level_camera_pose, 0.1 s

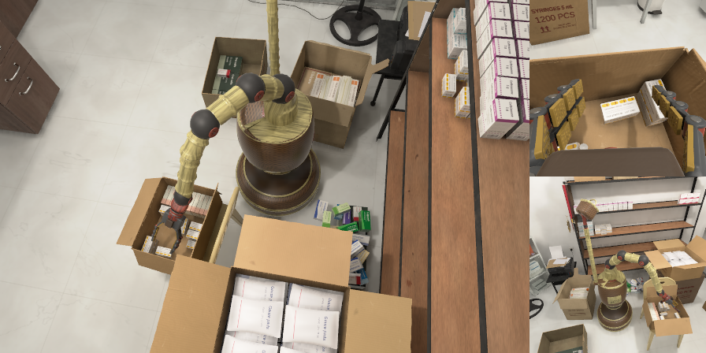R -565 1730 441, -45 66 -60, -87 -17 46, 95. Base. Camera 2323, -5 91 41, 100 5 0
R359932360455566440413483546095 B500500500

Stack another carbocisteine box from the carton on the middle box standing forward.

R358947359457569442411480541095
